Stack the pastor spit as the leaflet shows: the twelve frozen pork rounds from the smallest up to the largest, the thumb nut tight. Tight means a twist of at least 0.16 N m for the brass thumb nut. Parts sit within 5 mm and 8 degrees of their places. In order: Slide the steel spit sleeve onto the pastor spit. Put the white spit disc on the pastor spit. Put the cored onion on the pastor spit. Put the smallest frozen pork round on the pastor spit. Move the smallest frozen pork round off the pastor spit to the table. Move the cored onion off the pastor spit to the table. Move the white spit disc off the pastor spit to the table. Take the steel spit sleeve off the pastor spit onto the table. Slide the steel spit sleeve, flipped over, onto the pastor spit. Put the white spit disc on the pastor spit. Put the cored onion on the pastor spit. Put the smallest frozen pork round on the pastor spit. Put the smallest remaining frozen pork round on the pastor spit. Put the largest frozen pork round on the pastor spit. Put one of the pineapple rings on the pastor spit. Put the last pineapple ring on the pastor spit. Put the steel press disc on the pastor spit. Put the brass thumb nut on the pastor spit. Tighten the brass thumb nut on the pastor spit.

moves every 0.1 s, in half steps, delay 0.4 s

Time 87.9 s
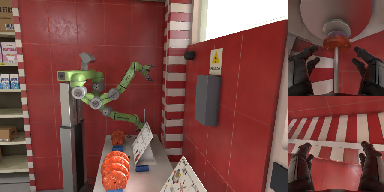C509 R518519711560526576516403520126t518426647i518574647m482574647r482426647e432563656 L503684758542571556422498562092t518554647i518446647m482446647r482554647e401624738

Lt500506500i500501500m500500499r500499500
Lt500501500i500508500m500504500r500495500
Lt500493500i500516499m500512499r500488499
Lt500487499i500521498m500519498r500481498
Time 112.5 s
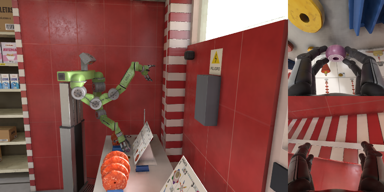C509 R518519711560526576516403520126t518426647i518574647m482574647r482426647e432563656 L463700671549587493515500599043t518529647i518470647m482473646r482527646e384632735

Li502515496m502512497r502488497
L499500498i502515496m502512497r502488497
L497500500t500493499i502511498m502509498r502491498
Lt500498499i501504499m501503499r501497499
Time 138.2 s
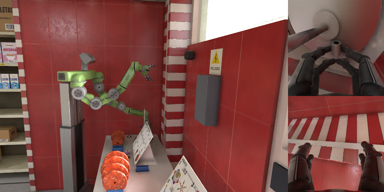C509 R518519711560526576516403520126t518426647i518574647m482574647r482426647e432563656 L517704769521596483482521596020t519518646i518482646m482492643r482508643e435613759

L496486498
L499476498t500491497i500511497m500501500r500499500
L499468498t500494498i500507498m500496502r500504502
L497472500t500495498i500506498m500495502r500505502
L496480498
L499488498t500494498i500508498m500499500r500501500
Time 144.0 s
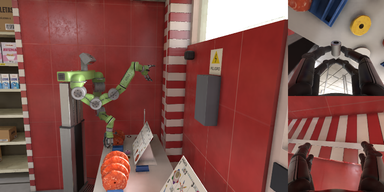C509 R518519711560526576516403520126t518426647i518574647m482574647r482426647e432563656 L415692664488599490564500423019t519517647i518482646m482493643r482507643e382625736

hold
hold
L497498500
L497504500
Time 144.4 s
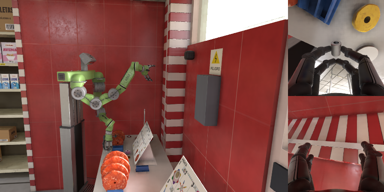C509 R518519711560526576516403520126t518426647i518574647m482574647r482426647e432563656 L414697664487599490559500419019t519517647i518482646m482493643r482507643e383627735

L498512501
L498522501498500501500
L499528498
L499530498498500501500
L499524498
L498516501
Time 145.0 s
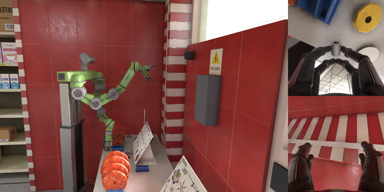C509 R518519711560526576516403520126t518426647i518574647m482574647r482426647e432563656 L413698664487599490559500419019t519517647i518482646m482493643r482507643e383627735

L498508501500500500500
L498504501
hold
Lt500495499i500507498m500501500r500499500
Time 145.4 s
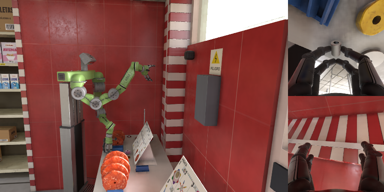C509 R518519711560526576516403520126t518426647i518574647m482574647r482426647e432563656 L413704663485598489559500419019t519517647i518482646m482493643r482507643e383629735

Lt500499500i500501500m500501500r500499500
Lt500501500i500499500m500499500r500501500
Lt500501500i500498500m500498500r500502500
Lt500502500i500498500m500497500r500503500
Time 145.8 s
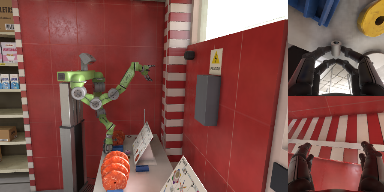C509 R518519711560526576516403520126t518426647i518574647m482574647r482426647e432563656 L414706664485598489559500419019t519517647i518482646m482493643r482507643e383629735

L497500500t500503499i500497500m500497500r500503500
Lt500508499i500492500m500487502r500513502
Lt500508500m500484503r500516503
Lt500505500i500496500m500486503r500514503
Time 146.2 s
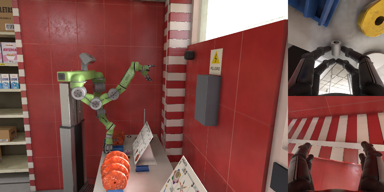C509 R518519711560526576516403520126t518426647i518574647m482574647r482426647e432563656 L414706664485598489559500419023t519519647i518480647m482492643r482508643e383629735

Lm500491502
Lr500504501
hold
Lr500502500
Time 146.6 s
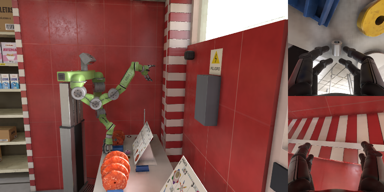C509 R518519711560526576516403520126t518426647i518574647m482574647r482426647e432563656 L413706664485598489559500419034t519525646i518475647m482484644r482516644e383629735

hold
L497498500503500497500
L497496500506500492500
L499494498511500485500
L497490500517500477500
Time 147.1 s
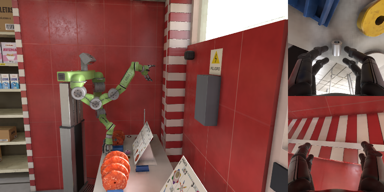C509 R518519711560526576516403520126t518426647i518574647m482574647r482426647e432563656 L413706664485598489559500419039t519528647i518472647m482473647r482527647e383629735

L496488498521500472500
L496490498521500469500
L497490500521500469500
L497490500522500470500
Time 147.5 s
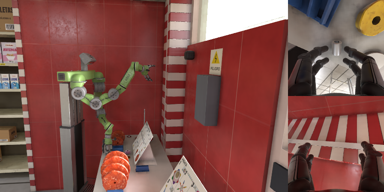C509 R518519711560526576516403520126t518426647i518574647m482574647r482426647e432563656 L414705664493600495559501419039t519528647i518472647m482473647r482528647e383629734

L497490500522500470500
L499492498522500470500
L499494498522500470500
L497496500522500470500
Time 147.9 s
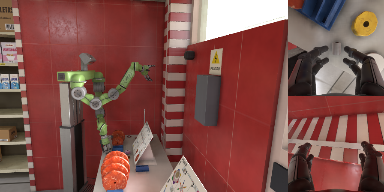C509 R518519711560526576516403520126t518426647i518574647m482574647r482426647e432563656 L414703664515598511559500419039t519528647i518472647m482473647r482528647e383628730

L497496500522500470500
L497496500521500472500
L497498500521500472500
L494502500522500470500
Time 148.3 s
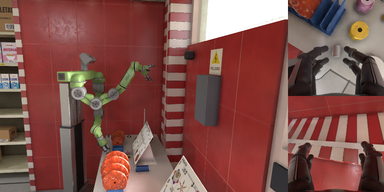C509 R518519711560526576516403520126t518426647i518574647m482574647r482426647e432563656 L415701664536590527559500419039t519528647i518472647m482473647r482528647e382627723

L494502500521500472500
L496502498518500474500
L496502498515500477500
L495502497514500480500
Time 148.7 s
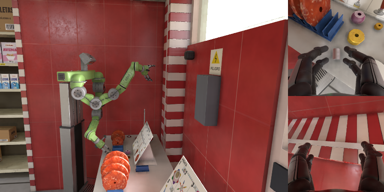C509 R518519711560526576516403520126t518426647i518574647m482574647r482426647e432563656 L415700665554574540559500420039t519528647i518472647m482473647r482528647e380626713

L494502500511500485500
L496500501508500491500
L498500501503500495500e498500489
Le499504498
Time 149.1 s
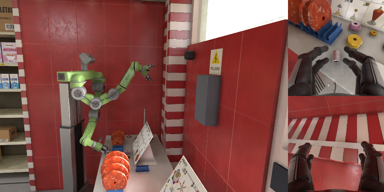C509 R518519711560526576516403520126t518426647i518574647m482574647r482426647e432563656 L415701664566557549559500420039t519528647i518472647m482473647r482528647e377624700

L498500501
hold
hold
hold
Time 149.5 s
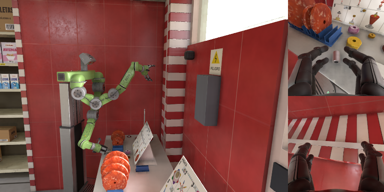C509 R518519710560526576516403520126t518426647i518574647m482574647r482426647e432563656 L414701664570550552559500420039t519528647i518472647m482473647r482528647e375622692

hold
L498500501
L500500503
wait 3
L500502503
L500506503
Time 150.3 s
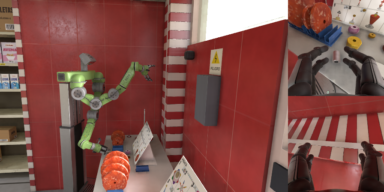C509 R518519711560526576516403520126t518426647i518574647m482574647r482426647e432563656 L414701664570550551559500420039t519528647i518472647m482473647r482528647e375623693

L503510503
L505510503
L504510505
L503508503
hold
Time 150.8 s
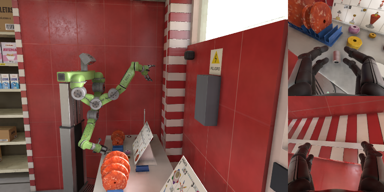C509 R518519711560526576516403520126t518426647i518574647m482574647r482426647e432563656 L415702665570550551559500420039t519528647i518472647m482473647r482528647e375623693

hold
hold
Lt500497500i500504500m500503500r500497500
Lt500492500i500509500m500509500r500491500
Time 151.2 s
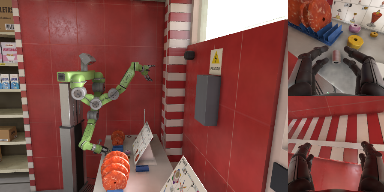C509 R518519711560526576516403520126t518426647i518574647m482574647r482426647e432563656 L416704665570550552560500420039t519528647i518472647m482473647r482528647e375623692

Lt500488500i500513500m500512500r500488500
Lt500488500i500513500m500512500r500488500
Lt500498500i500504499m500504499r500496499
Lt500498498i500506497m500507497r500493497
Lt500496497i500509495m500512494r500488494
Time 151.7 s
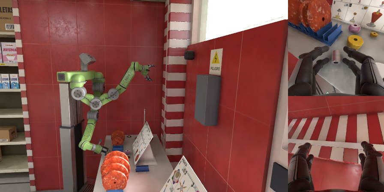C509 R518519711560526576516403520126t518426647i518574647m482574647r482426647e432563656 L416704665570550551559500420032t519524647i518476647m482476647r482525647e375623692

Lt500494497i500509496m500513495r500487495
hold
Li500502499
hold
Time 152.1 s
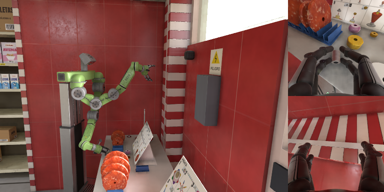C509 R518519711560526576516403520126t518426647i518574647m482574647r482426647e432563656 L416704665570550551559500420013t519516646i518487646m482482647r482519647e375623692

hold
hold
hold
hold
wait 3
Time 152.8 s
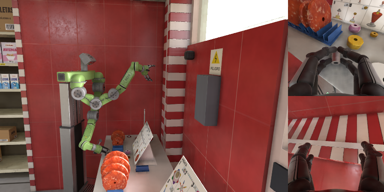C509 R518519711560526576516403520126t518426647i518574647m482574647r482426647e432563656 L416704665570550551559500420000t519510643i518495642m482483646r482518646e375623692

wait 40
L498498501
L498490501
L498480501
L498476501
L498476501
L498484501
hold
hold
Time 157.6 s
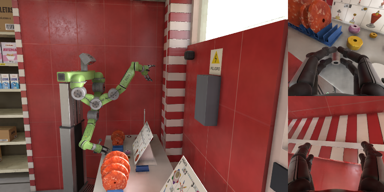C509 R518519710560526576516403520126t518426647i518574647m482574647r482426647e432563656 L416702665570550551559500420000t519510643i518495642m482483646r482518646e376623693

hold
hold
hold
hold
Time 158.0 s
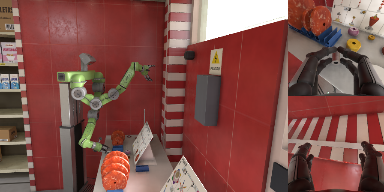C509 R518519711560526576516403520126t518426647i518574647m482574647r482426647e432563656 L416699665569550551559500420000t519510643i518495642m482483646r482518646e376623695

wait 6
R498500504502502506500 L500492503497498500500e502484496
R497502505506506513500 L503482503493494498500e505486506
R498506510511510522500 L516472507487488498500
R500510516513514528500 L531466515482482497500
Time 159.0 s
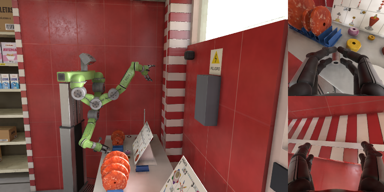C509 R518519711560526576516403520126t518426647i518574647m482574647r482426647e432563656 L416699665570550551559500420000t519510643i518495642m482483646r482518646e376623695

R503512521516514531500 L544454520477480498500
R504514523516514531500 L552448527476478497500
R504516526516514531500 L558442534476476497500
R502514524515516532500 L564438538475476495500
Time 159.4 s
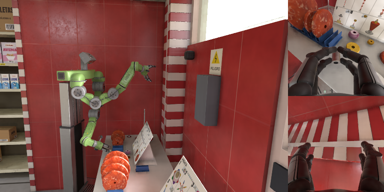C509 R518520711561528574529405513126t518426647i518574647m482574647r482426647e432562657 L418695666567553552564494424000t519510643i518495642m482483646r482518646e377621697

R501516523515516532500 L568434539475476495500
R501516523516514531500 L572432544475474495500
R504518523516514531500 L572430547475474495500
R504518523516514531500 L569430549475474495500
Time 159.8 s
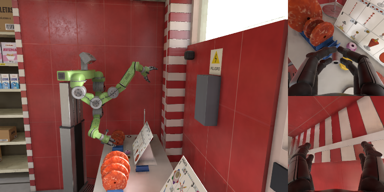C509 R519524716561534572551414498126t518426647i518574647m482574647r482426647e431560660 L430684672558562552576480438000t519510643i518495642m482483646r482518646e382620710

R504518523516516531500 L568430552475474495500
R504518523516516531500 L567430553475474495500
R501516523516514531500 L565430555475476495500
R503518521516514531500 L564430556475476495500
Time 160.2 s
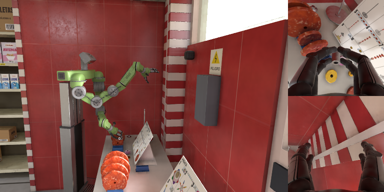C509 R521528721560540569569430482126t518426647i518574647m482574647r482426647e430557663 L445670682550571549585468459000t519510643i518495642m482483646r482518646e386618721

R504518520515514532500 L562428557475474495500
R504518520515514532500 L558430558475474495500
R501514520516514531500 L556432560475474495500
R500514518516516531500 L553432562475474495500e528488505
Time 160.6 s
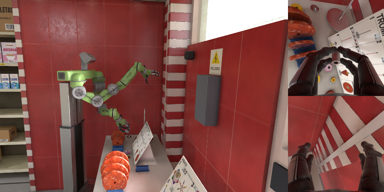C509 R522532726557546568580451466126t518426647i518574647m482574647r482426647e429554666 L460655693543580542590460483000t519510643i518495642m482483646r482518646e388615728

R500512516516516531500 L551432562473474497500e534492503
R500510513515514529500e511486507 L546434563473474497500e538490504
R501506507512510524500e514494504 L545434564473474497500e541484507
R498504501509508516500 L542438564475476495500e545482509
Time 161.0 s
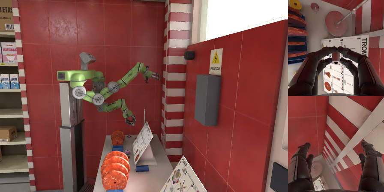C509 R523536731553551568585475453126t518426647i518574647m482574647r482426647e430549668 L473641706538586534590457509000t519510643i518495642m482483646r482518646e391611731

L539440564475476495500e544478512
R496498498 L535442565473474497500e546476516
R494496500500500500500 L530444566473474497500
L528446566473474497500e541472526
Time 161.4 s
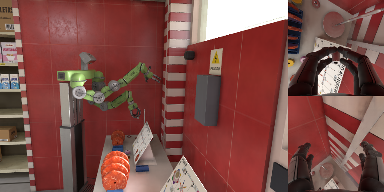C509 R524539734548555568582497444126t518426647i518574647m482574647r482426647e431546670 L483628720534591522585460534000t519510643i518495642m482483646r482518646e399608732

R496498498 L523450567473474497500e540478529
L522454566475474495500
L518462564473474497500
L515468561473474497500e524480537
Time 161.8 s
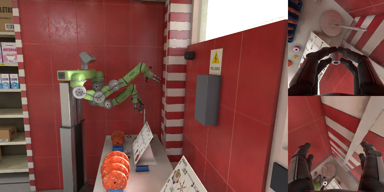C509 R524539734548555568582500442126t518426647i518574647m482574647r482426647e431545670 L491616734533594510576467557000t519510643i518495642m482483646r482518646e407603737

L510474557473474497500
L507484554473474497500
L501502547475476495500
L498518538476476497500
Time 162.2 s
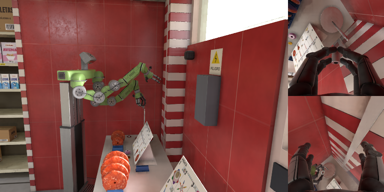C509 R524539734548555568582500442126t518426647i518574647m482574647r482426647e431545670 L496608748534594497562480576000t519510643i518495642m482483646r482518646e413597744

L497522521482482497500
L498518507490490498500
L496510498496496498500
Le511514504
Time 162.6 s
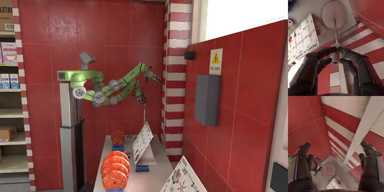C509 R524539734548555568582500442126t518426647i518574647m482574647r482426647e431545670 L498607759538591485547495588000t519510643i518495642m482483646r482518646e415595751

hold
hold
L497498500
hold
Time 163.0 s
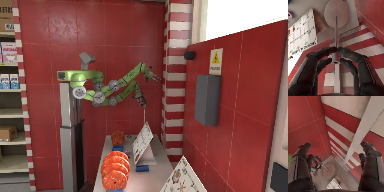C509 R524539734548555568582500442126t518426647i518574647m482574647r482426647e431545669 L498610761540590481540501592000t519510643i518495642m482483646r482518646e413598753

hold
hold
hold
hold
hold
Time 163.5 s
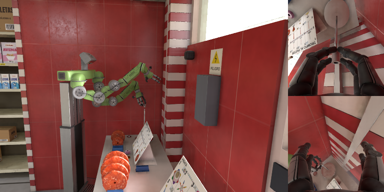C509 R524539734548555568582500442126t518426647i518574647m482574647r482426647e431545670 L498610761540590482540501592000t519510643i518495642m482483646r482518646e413599753

hold
L496502498500500497500
L496508495499500496500
L496514495499500496500
L497514497499500496500
L496516498
L496516498499500498500
L496516498
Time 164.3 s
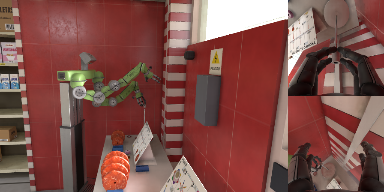C509 R524539734548555568582500442126t518426647i518574647m482574647r482426647e431545670 L498611761541589481540500592000t519510643i518495642m482483646r482518646e413601753

L499514498
L497510497
L497506497
L496502498
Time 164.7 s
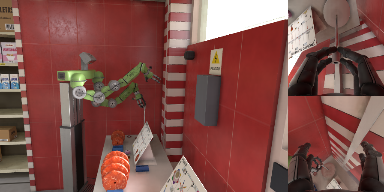C509 R524539734548555568582500442126t518426647i518574647m482574647r482426647e431545670 L498615760543588481540500592000t519510643i518495642m482483646r482518646e411604753

Le507508502
hold
hold
hold
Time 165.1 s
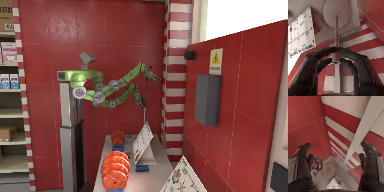C509 R524539734548555568582500442126t518426647i518574647m482574647r482426647e431545670 L498618760543588481540501592000t519510643i518495642m482483646r482518646e411606752

hold
L496496495
hold
hold
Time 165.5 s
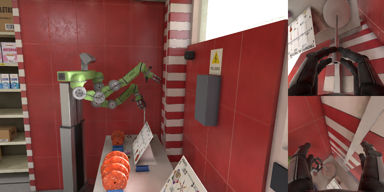C509 R524539734548555568582500442126t518426647i518574647m482574647r482426647e432545670 L498618760543588480540501592000t519510643i518495642m482483646r482518646e411607753

L496496498
hold
hold
hold
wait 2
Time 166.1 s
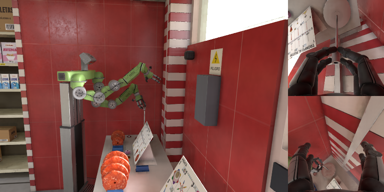C509 R524539734548555568582500442126t518426647i518574647m482574647r482426647e431545670 L498618760543588481540501592000t519510643i518495642m482483646r482518646e411607753

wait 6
L496502498
L496508498
L496514498
L497520497
L497528497
L497536500
L496554498
L497572497
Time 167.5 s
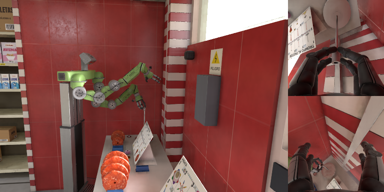C509 R524539734548555568582500442126t518426647i518574647m482574647r482426647e431545670 L498620760543588481540501592000t519510643i518495642m482483646r482518646e410608752

L497588497
L497596497
L497598497
L497598497
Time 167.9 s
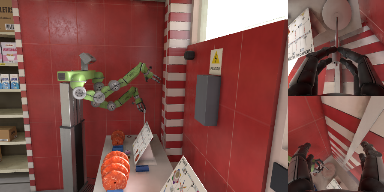C509 R524539734548555568582500442126t518426647i518574647m482574647r482426647e431545670 L498628760543588481540501592000t519510643i518495642m482483646r482518646e408613752

L496600498
L497600497
L497600497
L497598497
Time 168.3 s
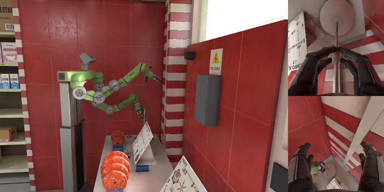C509 R524539734548555568582500442126t518426647i518574647m482574647r482426647e432545670 L498649760543588480540501592000t519510643i518495642m482483646r482518646e403623750

L497598497
L497598497
L497588497
L497576497
